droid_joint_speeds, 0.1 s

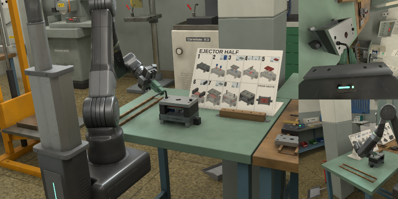R joints -28 38 104 -42 87 -118, 434 -26 145, -18 -85 -49, -10 -48 87, 6. Torso joints 456. Base. Camera -932 -913 652, 78 54 -31, 55 -83 -8

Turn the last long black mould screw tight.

[-0.05, -0.08, 0.19, -0.23, -0.20, -0.05, 1.00, 0.000, 0.000, 0.000, 0.00]
